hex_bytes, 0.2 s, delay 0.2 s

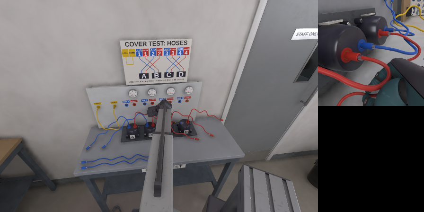R -46 723 899, 7 70 71, -97 22 -12, 0, tips 17 42 120, 20 60 122, 6 37 87, -8 31 78, -18 32 70. Base. Head -64 35. Camera 1696, 0 58 82, 100 0 0

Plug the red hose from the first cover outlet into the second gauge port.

82880880A8037F2801F148008008008037E87FD800800800800800800800800800800800800800800
